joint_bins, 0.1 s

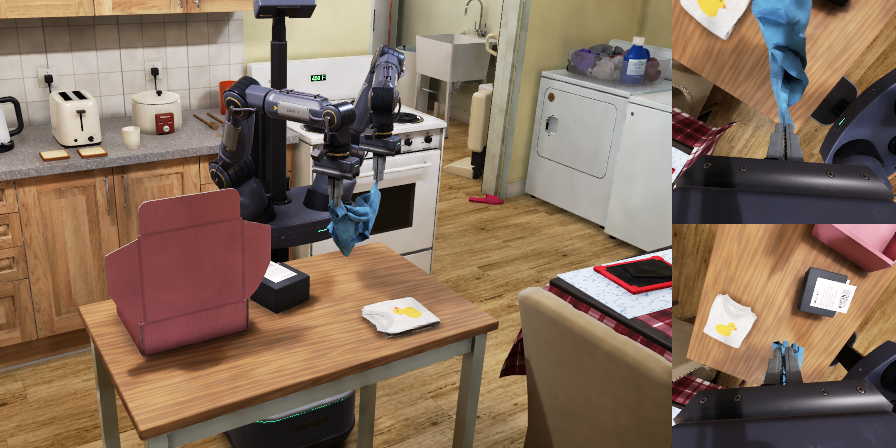R joints -16 38 8 59 -24 91 82, 549 -113 286, 0 -1 -100, -84 -54 0, 3. L joints -15 17 15 93 -22 82 -24, 410 110 281, 0 0 -100, -86 -51 0, 2. Torso joints 536. Base. Camera 2046 -980 943, -80 47 -38, 49 87 3

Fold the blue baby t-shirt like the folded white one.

126 125 126 130 129 130 139 1 131 128 128 122 128 133 116 0 128 128 128 128
